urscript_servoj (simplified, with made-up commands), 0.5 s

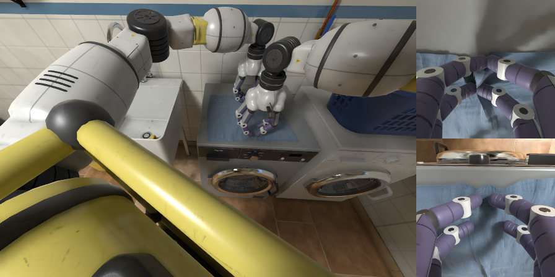R joints 108 1 -104 82 -71 79 135, 653 113 887, 0 0 -100, -52 85 0, 10, tips 29 -18 234, 29 18 235, -29 45 234, -29 -37 234. L joints 102 22 -107 62 -74 85 -21, 895 260 875, 0 0 -100, 52 -85 1, 0, tips 29 11 232, 29 -8 230, -29 -29 232, -29 -5 229. Torso joints 537. Camera 134 42 1396, 52 34 -78, 55 -84 0
right: servoj([1.8764, 0.0261, -1.8194, 1.4337, -1.2342, 1.3805, 2.3616])
right: rq_move(242)
right: set_thumb([0.029, -0.018, 0.234])
right: set_index([0.029, 0.018, 0.235])
right: set_middle([-0.029, 0.045, 0.234])
right: set_ring([-0.029, -0.037, 0.234])
left: servoj([1.7808, 0.3881, -1.8620, 1.0738, -1.2987, 1.4756, -0.3744])
left: rq_move(255)
left: set_thumb([0.029, 0.011, 0.232])
left: set_index([0.029, -0.008, 0.230])
left: set_middle([-0.029, -0.029, 0.232])
left: set_ring([-0.029, -0.005, 0.229])
set_torso([0.537])

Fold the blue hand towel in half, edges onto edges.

right: servoj([1.8881, 0.0458, -1.8292, 1.5032, -1.2909, 1.3159, 2.4129])
right: rq_move(241)
right: set_thumb([0.029, -0.019, 0.235])
right: set_middle([-0.029, 0.049, 0.234])
right: set_ring([-0.029, -0.049, 0.234])
left: servoj([1.7779, 0.3881, -1.8637, 1.0746, -1.3012, 1.4718, -0.3733])
left: set_thumb([0.029, -0.006, 0.223])
left: set_index([0.029, 0.016, 0.218])
left: set_middle([-0.029, 0.000, 0.221])
left: set_ring([-0.029, -0.028, 0.215])
